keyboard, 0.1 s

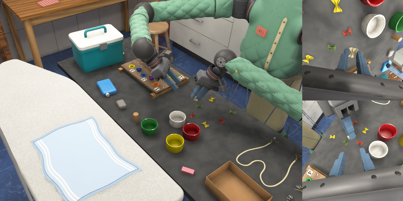R 114 733 985, 68 71 -19, -27 0 -96, 37. L 203 780 961, -43 90 4, -90 -43 -12, 19. Camera 871, 1 64 77, 100 -1 0

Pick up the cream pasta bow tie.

L> a9 r5 w3 e2 j2 x1
